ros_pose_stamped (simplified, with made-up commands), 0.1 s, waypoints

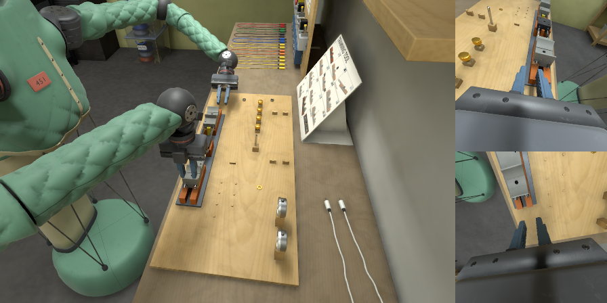R 666 -235 164, 1 0 -100, 100 1 1, 21. L 672 260 80, 1 -90 -45, -100 -1 0, 21. Base. Camera 867 -742 720, -13 73 -67, 99 15 -3
right_pose: {position: {x: 0.6662, y: -0.2348, z: 0.1638}, orientation: {x: 0.703, y: 0.712, z: 0.001, w: 0.003}}
right_gripper: {position: 0.0211}
left_pose: {position: {x: 0.6716, y: 0.2595, z: 0.0802}, orientation: {x: 0.603, y: -0.599, z: 0.373, w: 0.371}}
left_gripper: {position: 0.0211}
base: {forward: 0.0000, left: 0.0000, turn_left: 0.000}

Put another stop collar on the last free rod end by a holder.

right_pose: {position: {x: 0.6667, y: -0.2355, z: 0.1630}, orientation: {x: 0.703, y: 0.712, z: 0.000, w: 0.003}}
left_pose: {position: {x: 0.7005, y: 0.3026, z: 0.0709}, orientation: {x: 0.683, y: -0.676, z: 0.194, w: 0.196}}
left_gripper: {position: 0.0251}
base: {forward: -0.0001, left: -0.0001, turn_left: 0.001}
